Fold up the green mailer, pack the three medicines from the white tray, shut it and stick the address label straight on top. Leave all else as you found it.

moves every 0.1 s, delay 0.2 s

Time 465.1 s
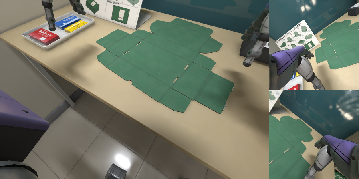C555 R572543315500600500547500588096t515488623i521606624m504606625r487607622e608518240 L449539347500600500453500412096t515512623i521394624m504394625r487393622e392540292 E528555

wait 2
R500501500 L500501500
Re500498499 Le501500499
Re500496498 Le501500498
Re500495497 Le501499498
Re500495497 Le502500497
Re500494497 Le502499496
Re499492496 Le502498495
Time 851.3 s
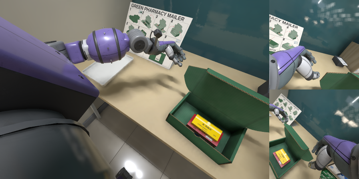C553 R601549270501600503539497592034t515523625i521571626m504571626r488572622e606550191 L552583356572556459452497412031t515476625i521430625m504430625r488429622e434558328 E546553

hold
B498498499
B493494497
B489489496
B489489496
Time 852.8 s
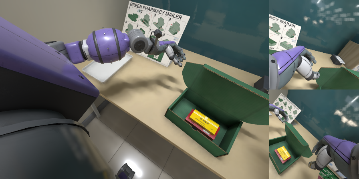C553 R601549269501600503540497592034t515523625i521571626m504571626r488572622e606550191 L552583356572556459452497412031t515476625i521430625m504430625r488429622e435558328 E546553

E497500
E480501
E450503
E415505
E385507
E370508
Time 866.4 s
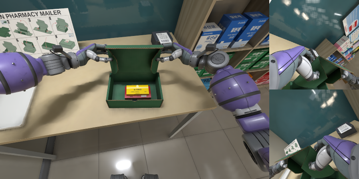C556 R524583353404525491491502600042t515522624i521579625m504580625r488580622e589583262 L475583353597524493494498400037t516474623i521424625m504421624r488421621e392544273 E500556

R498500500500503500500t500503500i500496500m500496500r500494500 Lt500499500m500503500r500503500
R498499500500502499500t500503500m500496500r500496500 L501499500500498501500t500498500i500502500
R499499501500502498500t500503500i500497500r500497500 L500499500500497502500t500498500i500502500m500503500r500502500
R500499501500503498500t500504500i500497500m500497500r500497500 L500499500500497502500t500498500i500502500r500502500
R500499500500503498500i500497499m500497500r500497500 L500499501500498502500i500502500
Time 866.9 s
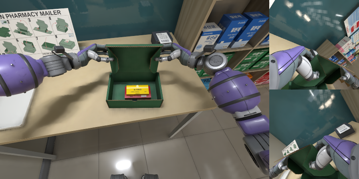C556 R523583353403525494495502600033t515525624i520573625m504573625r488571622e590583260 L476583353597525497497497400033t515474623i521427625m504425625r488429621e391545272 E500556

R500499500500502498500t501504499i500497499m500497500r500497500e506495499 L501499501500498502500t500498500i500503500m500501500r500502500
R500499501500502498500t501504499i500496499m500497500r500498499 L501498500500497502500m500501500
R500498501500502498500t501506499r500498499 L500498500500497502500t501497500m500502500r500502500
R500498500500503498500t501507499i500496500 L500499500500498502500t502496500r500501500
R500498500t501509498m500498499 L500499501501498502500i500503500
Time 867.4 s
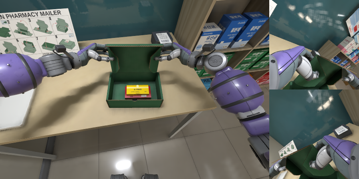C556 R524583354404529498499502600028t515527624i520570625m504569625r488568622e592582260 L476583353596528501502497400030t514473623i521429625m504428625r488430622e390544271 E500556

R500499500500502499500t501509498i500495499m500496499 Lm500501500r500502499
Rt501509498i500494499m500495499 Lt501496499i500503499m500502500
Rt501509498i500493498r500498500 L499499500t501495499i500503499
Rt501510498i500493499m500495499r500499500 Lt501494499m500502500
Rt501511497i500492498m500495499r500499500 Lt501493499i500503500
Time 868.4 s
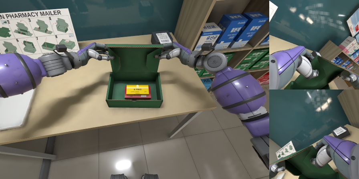C556 R523583354405531502502502600010t515537622i521562624m504562624r488564621e593581259 L476582353595531504505498400021t515468623i521433625m504432625r488432621e390544271 E500556

Rt500508498i500495499m500497500r500499500 Lt501491498i500507499m500504499r500501500
Rt500506498i500496499r500499500 Lt501490498i500507499m500504499
Rt500503499i500497500 Lt500490497i500507498m500504499
Rt500504499m500497499 Lt500490497i499508498m500505499r500501500
Li499508498m500505499
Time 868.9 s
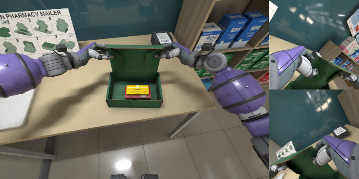C556 R523583354405531502502502600006t515539622i521560624m504560624r488563621e593581259 L476582353595531504505498400012t516463622i521436625m504435624r488433621e390544271 E500556

Rt500506498i500497499r500499500
Ri500497499m500497499 Lt501491497i500507498m500504499r500501500
hold
hold
Lt501491497i500506498m501504499r500501500
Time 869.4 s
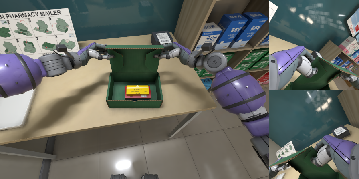C556 R523583354405531502502502600006t515538623i521559624m504559624r488562621e593581259 L476582353595531504505498400007t515461622i520439624m504439624r488434621e390544271 E500556

Rt500507498i500497499r500499500
Rt500509497i500496499m500496499 Lt500496499i500504499m500502499
Rt500510497i500495499
Rt500510496i500495498m500496498r500499500 Lm500502500
Rt500505498i500497499
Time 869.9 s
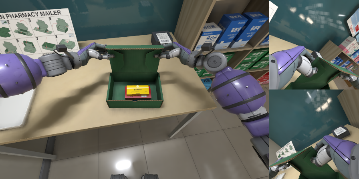C556 R523583354405531502502502600004t515540622i521558624m504559624r488561621e593581259 L476582353595531504505498400005t515460622i521440624m504440624r488435621e390544271 E500556

Rt500505499m501496499
Lt500495498
R500502494505500500500 L500502494505500500500t500494498
R500504487512499500500t500506498 L501504487511500500500
R500506482517499500500i500496499 L500506482516500500500i500504499m500503499
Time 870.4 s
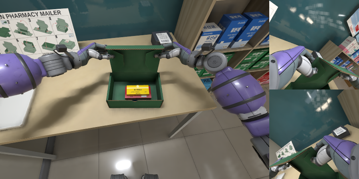C556 R523582354405531502502502600003t515540623i521558624m505558625r488560621e593581259 L476582353595531504505499400006t515461622i521440624m504440625r488435621e390544270 E500556

R500505481518500500500t499508497m500496498r500499500 L500505481518500500500t500493498i500505499
R500506483518500500500t500509497i500495499m500495498 L500506483518500500500t500491497i500506498m500504498
R500507483518500500500t500511496i499494498 L500507483518500500500t500490496i500507498
R500509483517500501500r500499500 L500508483518500500500
R500509484517500501500t499511496i499493498m500494498 L500509483518500500500i499507498m500504499
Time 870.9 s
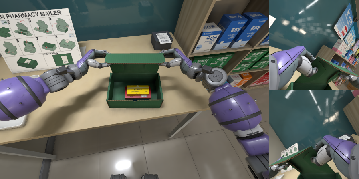C556 R524585346405529510502472596002t516540623i521558625m505558625r488560621e590588248 L476585345595529513505527404004t516459622i521441624m504440624r488435621e390561258 E500556

R500511484518500500500r500499500 L500510484518500500500
R500511485518500499500 L500511485517500501500
R500512486518500498500 L500512485517500502500t500493497i500508497m500505498
R500513486518500498500 L500513485518500502500
R500515487517499497500t499512495m500494497r500499500 L501514486517501503500i500507498
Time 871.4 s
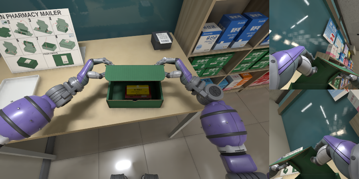C556 R524588338405525518502446584002t516540623i520557625m505557625r488559621e576597238 L476588338595525521504553416002t516458622i521441624m504441624r488435621e395574247 E500556

R500516487517499496500 L501515486517501504500t500492497
R500517488516499494500 L501516487516501506500
R499518487516499493500t499511496i500494498r500499500e496501498 L501518487516501507500
R500514492511495494500t500505498i500497499m500497499e507498506 L501514490512501506500
R502509499504490496500t501500500i500501500m501500500r500500499
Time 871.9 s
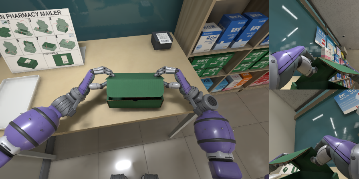C556 R524596331406524525496421562002t515540623i520557625m504557625r488558621e566600234 L476596330593525528498578438002t515459622i521442624m504441624r488435621e401581241 E500556

R503504503500487497500t501499500i500502500m500501500r500501500
R504503504499487497500t500499500i500502500m500502500r500502500 Lt500496499i499503499m500503499
R504503504499487497500t499499500i500502500m500502500r500503500
R503503504499486497500t499502499i500499500m500499499r500501500 Lt500495499
R505502504498491497500t499495499i500505499m500504499r500506500 Li500503499
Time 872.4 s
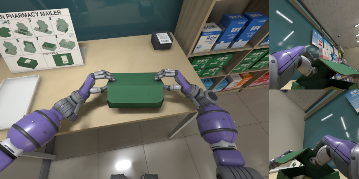C556 R525599330405529510481418554010t516536624i521561625m505561626r488560622e571598241 L476598328592526530495583444003t515460622i521442624m504441624r488435621e402582240 E500556

R507501502496498498500t499488500i500510500m499509499r500511500 Lt501494498
R508501501496502498500t499487500i500511499m499510499r500509500 Lt501493498i500504499
R508500500496504497500t499492500i500502500m499502500r500501500 Lt501492497i500505498m501504498
R518495492494510494500t500495500i500502500m500503500r500502500 Lt501491496i500507498m501505498
R532488480491518491500t500493501i500506501m500507501r500508500 Lt501490496
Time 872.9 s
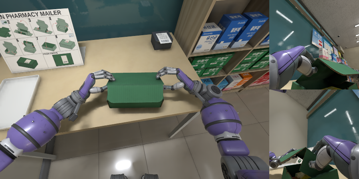C556 R528600330406533501473422556033t515523624i521572625m504571625r487571621e575595247 L476598328592526529495583444002t515459623i521442624m504441625r488435621e402582240 E500556

R528478466492523495500
R510470456496523503500t500496500i500504500r500505500e502496419
R487474459500520504500m500501500e485496428
R470484469501516501500e477497445
R455495481501512497500e476499465 Lt500493498i499505498m500504498
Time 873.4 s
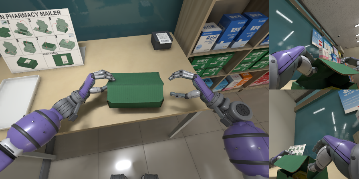C556 R538592319412540524487430570046t515516625i521577626m504577626r487578622e583594219 L476598328592526529495583444002t515459622i521442625m505441625r488435621e402582240 E500556

R446503489501509495500e479501480 Lt500495498
R441504495501505496500 Lt500493497
R441503499 Lt500494498i500504499
R440503502
R440503503500500500500e470512513 Lt501492497i500505498
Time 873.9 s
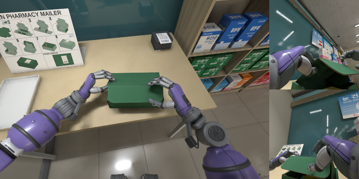C556 R513590310421543543499429571047t515516624i521577625m504578626r487578622e573594202 L476598328592526529495583444002t515459622i520442624m504441624r488435621e402582241 E500556

R457502502e479508510 Lt501490497i500507498
R482501501 Lt501489496m500505498
Lt501490496
Lt501490496i499508497m500506498
hold
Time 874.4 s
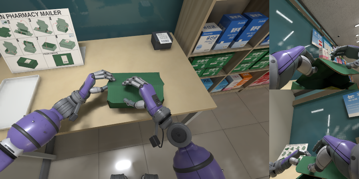C556 R492590310421543543499429570047t515516624i521577625m504578626r487578622e561598207 L476598328592526529495583444002t515458623i521442625m504441624r488435621e402582240 E500556

hold
hold
R501501500
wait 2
R497506503500499500500
R494512506t500499500i500502500m500502500r500501500
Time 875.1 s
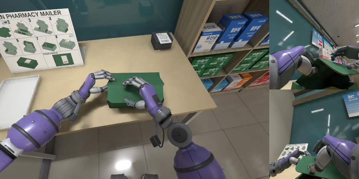C556 R493591310421543543499429571047t515516624i521577625m504578626r487578622e562598207 L476598328592526529495583444001t515459623i520442625m504442625r488435621e402582240 E500556

R495515511500499500500
R497514514t500497500i500502500m500502500r500502500 Lt501491497i500505498m500504498
R499511517 Lt501493498i500503499
R499508518t499497500i500502500m500502500r500501500
R499505520i500502500r500501500
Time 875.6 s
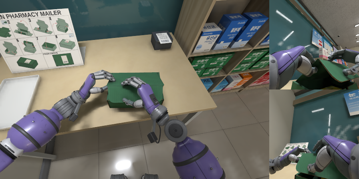C556 R491596314420543542498429570050t516514624i521579625m504580626r488581622e566599214 L476599328592526529494583444002t515459623i520443624m504442625r488435621e402582240 E500556

R499504519t499500500i500499500m500499500r500499500 Li500504499
R500505511t498502500i500499500r500498500 L500503498501500502500
R500508502500500500500t499501500i500497500m500497500r500497500 L501506496502500504500
R500509497t499504500i500499500m500499500r500494500 L501508494502500505500t502491497i500505498
R499509495t500509500i500497500m500498500 L501508493502500505500t502489496i500506498m501505498
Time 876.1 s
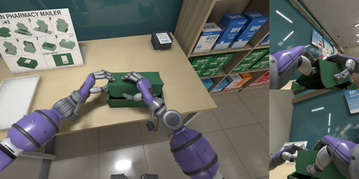C556 R491599322420543542498429571055t516510624i521580625m504580626r488581622e567600222 L476599328592527530494583444002t514459623i520443625m504442625r488435621e402582240 E500556

R499509494r500499500 L501508493502500506500t502488495i500507497
R500508494t500510499i500496499m500498499r500499500 L501507494502500505500m500506497
Rt500511499i500495499m500497499 L501505496501500503500t503488495i500507498
Rt500511499i500495500m500496500r500498500
Rt500511499i500496500m500496500
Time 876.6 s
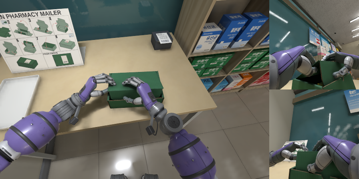C556 R491603320420544542498429570048t516514625i521577625m504577626r488579622e563600218 L476602326589533531487584447002t514459623i521443624m505441625r488435621e401582239 E500556

Rt500511499i500496500
Rt499509499m500496499r500498500
Rt499506499i500499500r500499500
Rt499504499i500502500
Rt499502500m500498500 Lt503490496i499505498m501505498
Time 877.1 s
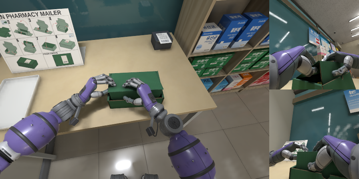C556 R491604320420543541498429570038t516519624i521570625m504575625r488580622e562600217 L476603325588534532486584448002t514459623i521443625m504441624r488435621e401582239 E500556

Rt499501500i500503501 L500502498t501497499i500502499m500502499
L499502498499499500500t500501500i500499500m500499500r500499500
Ri500501500 L498502498499498500500t500501500i500499500m500499500r500498500
L498502498t500501500i500498500m500499500r500497500
Rt499502500 L498501499500498500500t501501500i500499500m500499500r500497500
Ri500501500 L497501499t501500499m500500499
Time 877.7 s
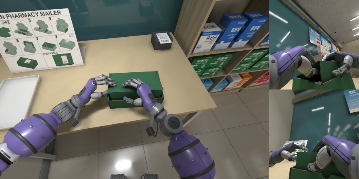C556 R491604320420543541498429571042t516517625i521573626m504575625r488580622e562600217 L476604325588534532487584447008t513463624i521441625m504438625r488434621e401582237 E500556

L492501498t502505500i500497500m500497499r500497500
L487501498t503506500i500496500m500496499
L485501499t503507500i500496499r500500501
L483500499t501504500i500498500m500499500r500502501
L476497499t500501500m500502500r500504500
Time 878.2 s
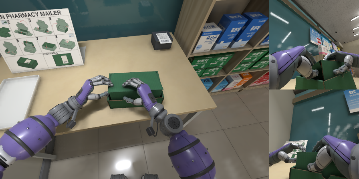C556 R491604320420543541498429571043t516516625i521573625m504575626r488580622e562600217 L472604324588534534488584447020t515470624i521435625m504433625r488430621e400581236 E500556

R500501499 L469493498t499499501i500501501m500502501
R501500494497499500500 L464492498i500501500
R504498488493498500500e533493504 L466492498
R506496484492497500500r500499500e526493497 L479494499
R506498484492497500500e507496487 L493498500
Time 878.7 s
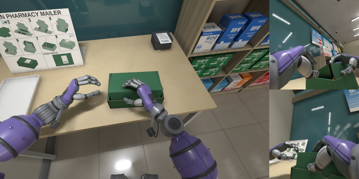C556 R491604319420544540498430572043t516516625i521573625m504575626r488581622e564600217 L460602323587534534488584447022t515472625i521435626m504434625r488434621e394575234 E500556

R503506488t500499500i500503500m500502500r500496499e503498490
R501515493497500500500r500495499e507498497 L500500500
R501520496m500502500r500494499e502499497
R501519497r500494499
R500516498r500494500
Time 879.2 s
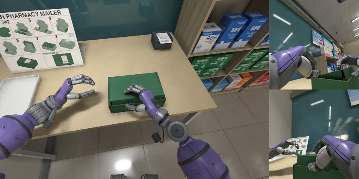C556 R493606312419548533495438579043t515518625i521576625m504576626r488580622e572598215 L454600323588534534488584447022t515471625i521435625m504434626r488434621e392573233 E500556

R500511499r500495500
hold
R500500500
R500491500
R500480500e519496509
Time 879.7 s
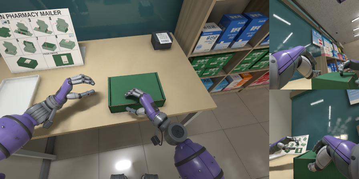C556 R493612311419548533495438578044t515517625i521576625m504577626r488577622e568598212 L454600323588534534488584447022t515471625i521435625m504434626r488434621e392573233 E500556

R500473500r500501500e508498503
R500473500r500503500
R499483500500500500500
R500493501
hold
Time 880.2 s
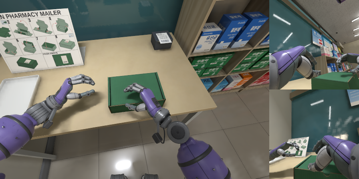C556 R493601311419548533495438579044t515517625i521576625m504577626r488576621e571598213 L454600323588534534488584447022t515471625i521435625m504434626r488434621e392573233 E500556

hold
hold
hold
R499500499
L499500500
hold
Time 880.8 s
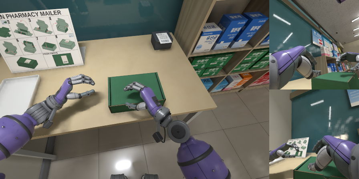C556 R493601311419548533495438578044t515517625i521576625m504577626r488577621e569598212 L454600323588534534488584447022t515471625i521435625m504434626r488434621e392573233 E500556

hold
hold
R515493492 L487494489
R531487489501501499500t500503500i500498500m500497500r500497500 L476488479
R540487507505505495500t500506500i500495500m500494500r500495500 L480489482
R540492533509509491500 L494496493
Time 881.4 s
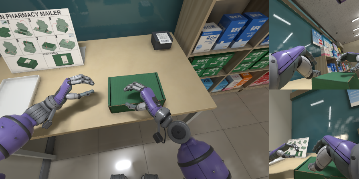C556 R495600310419548533495438579044t515517625i521576625m504577626r488577621e571597211 L452600321588534534488584447022t515471625i521435625m504434626r488434621e390571232 E500556

R540495549511512489500t500505500i500496500m500495500r500495500
R540497551512513489500t500501499i500499500m500499499r500497500
R540497549512513489500t501507498i500496499m500497499
R540496549512513489500t500501500i500501500m500499500 L500499499
R540496550512513488500t500506499i500497500m500498500
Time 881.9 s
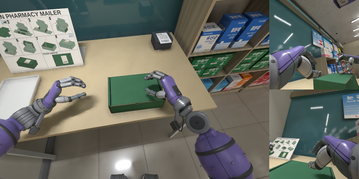C556 R516596326433553552497428569031t515524624i521571625m504570625r488570621e579595217 L447597317587534534488584447022t515471625i521435625m504434626r488434621e387567228 E500556

R539497549512513488500t501510498i500495499m500497499
R540497550512514488500t500498500i500499500m501500500
R537501549512513490500m500501501
R524518543508509493500t499493502
R513533535504505496500
